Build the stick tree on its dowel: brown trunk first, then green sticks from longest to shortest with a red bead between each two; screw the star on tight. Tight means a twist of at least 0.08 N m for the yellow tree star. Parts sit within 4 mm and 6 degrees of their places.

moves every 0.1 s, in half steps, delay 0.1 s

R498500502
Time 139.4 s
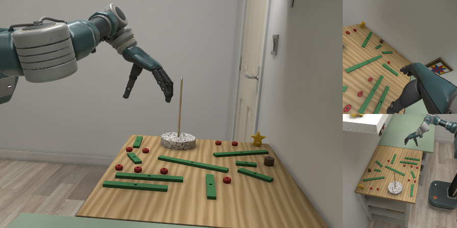C512 R485540488499600500600501494096t515488623i521606624m504606625r487607622l472604602e443509409

Rm500498500
Ri498500500m500481499r500489501l500498501
Ri496500500m500456485r500458494l502476507
Ri495500500m502445462r502437467l506446496
Rm502458456r503449447l507439468
Ri498500500m502482469r502476456l505461455
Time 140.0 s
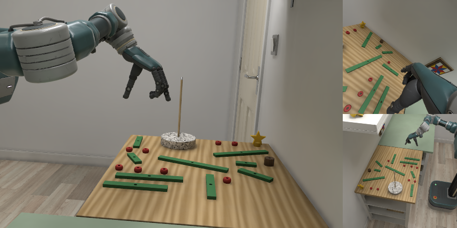C512 R485540488499600500600501494076t515488623i517605624m505553600r488551603l476563606e443509409

Rr501496479l501489465
Rm500499494l500501483
Rm500500495r500500498
R497498504r500501496l501500497
R497500508504502503500
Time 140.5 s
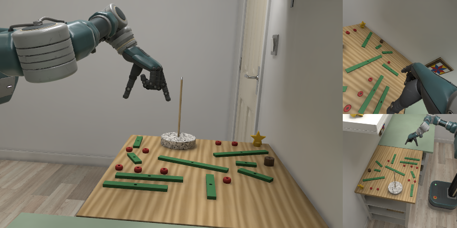C512 R485540488499600500600501494072t515488623i516605624m506544575r490539569l478539561e443509409

R494504511507502505500r500500498
R491510517513504508500r500500499e499504496
R488512525521508511500e498500498
R483512532526512516500e499504496
R480514538531514521500e500514498
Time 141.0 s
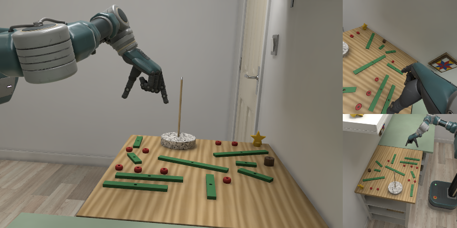C512 R483542493493599512599508490072t515488623i516605624m506544574r490540566l479539560e443509409

R477514545537516526500e499516494
R474512551542520530500e499512496
R472508555547526535500e498510498
R471500558551530542500e499516496
R471494560554536548500
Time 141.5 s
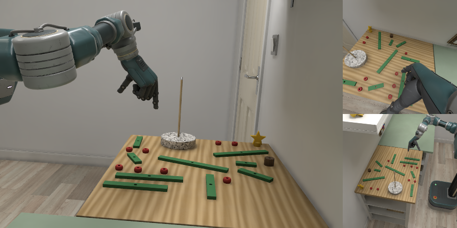C512 R477544506475584548590538481072t515488623i516605624m506544574r490540566l479539560e443512409

R473486563554540556500
R475480563557546565500
R481466560558550571500e495498491
R490458555557554579500e494482487
R503446547556556587500e494492487
